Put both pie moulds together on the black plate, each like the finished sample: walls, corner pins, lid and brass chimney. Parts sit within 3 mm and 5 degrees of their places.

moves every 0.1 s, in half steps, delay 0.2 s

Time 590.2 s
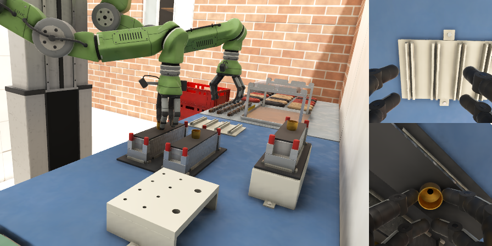C516 R489561458501600500473500596025t518480646i518521647m482508643r482491643e413505440 L542549522500600501413500549072t519544647i518456646m482456647r482544647e466499522

R495448475i500506500m500516503r500485503
R493454447m500510502r500490502
R490468414
R490482389498500501500
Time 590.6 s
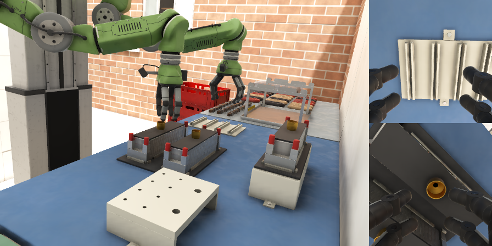C516 R488552454501600501473500596041t518471646i518529647m482525646r482475646e413501440 L542549522500600501413500549072t519544647i518456646m482456647r482544647e466499522

R489492380
R488496378498500501500m500501500r500499500
R485498377
R482498379
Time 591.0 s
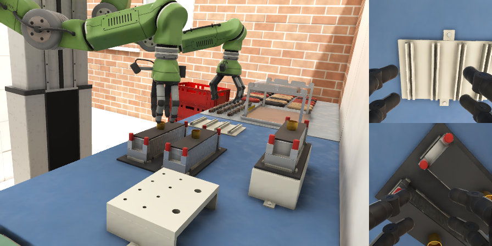C516 R486549430501600501473499596042t518471646i518529647m482528646r482472646e410500437 L542549522500600501413500549072t519544647i518456646m482456647r482544647e466499522

R476500380
R468500380
R461500382
R455498385
